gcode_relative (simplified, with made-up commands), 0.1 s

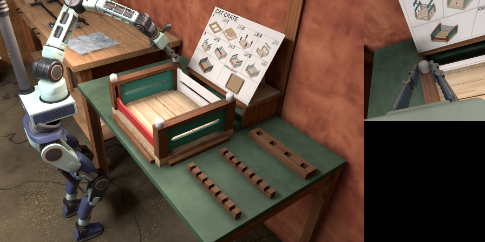R 652 -159 246, 62 0 -79, 0 -100 0, 33. Base. Camera -226 -1555 1001, 45 68 -58, 83 -55 0

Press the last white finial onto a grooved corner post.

G91 G1 X-0.9 Y0.3 Z-1.8 A0.0 B0.0 C0.0 S0.0
